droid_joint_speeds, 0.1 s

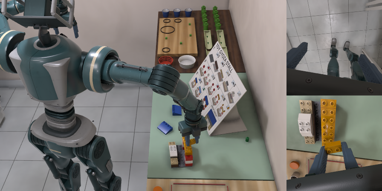R joints 45 121 -101 114 -86 36 -52, 112 -563 129, 0 -1 -100, 64 -77 0, 31. L joints 101 51 -89 109 100 -97 59, 428 213 353, 0 0 -100, 0 -100 0, 110. Torso joints 506. Base. Camera -856 -801 1257, 69 32 -65, 37 -93 -6

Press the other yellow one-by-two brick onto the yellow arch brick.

[0.12, 0.04, -0.43, -0.02, -0.09, -0.26, 0.58, 1.00, -0.03, -0.01, -0.02, 0.00, -0.03, 0.03, 0.00, 0.00, 0.017, 0.000, 0.000, 0.00]
